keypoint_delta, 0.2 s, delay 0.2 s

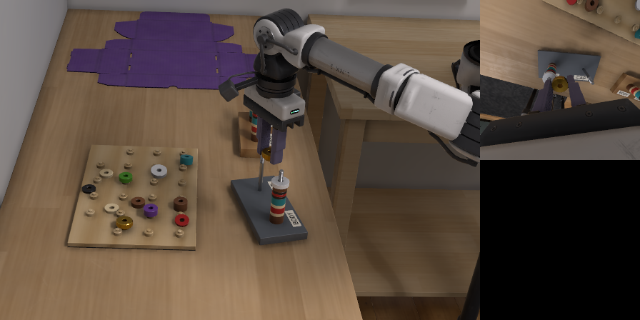R 96 714 1193, 2 100 1, -57 0 82, 28. Base. Camera 866, 3 52 85, 100 -6 0

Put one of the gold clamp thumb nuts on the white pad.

R517501493498499512499499488 B500500500
